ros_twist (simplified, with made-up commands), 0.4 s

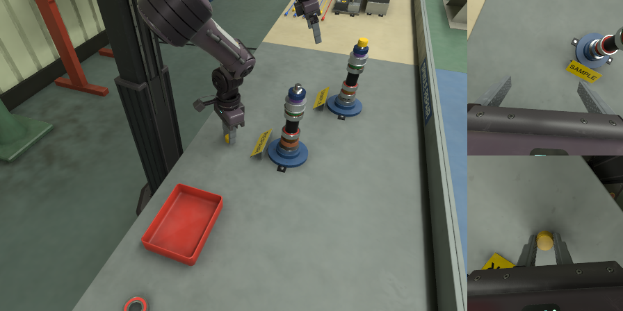R 283 -74 838, 0 0 -100, -83 56 0, 26. L 379 364 1021, 30 17 -94, 50 -87 0, 110. Base. Camera 648 -691 1477, -35 61 -71, 88 48 -1

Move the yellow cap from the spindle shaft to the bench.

right_twist: {linear: {x: 0.000, y: 0.001, z: -0.003}, angular: {x: 0.00, y: 0.00, z: 0.00}}
right_gripper: {position: 0.047}
left_twist: {linear: {x: 0.001, y: 0.001, z: -0.001}, angular: {x: 0.00, y: 0.00, z: 0.00}}
left_gripper: {position: 0.110}
cmd_vel: {linear: {x: 0.000, y: 0.000}, angular: {z: 0.000}}
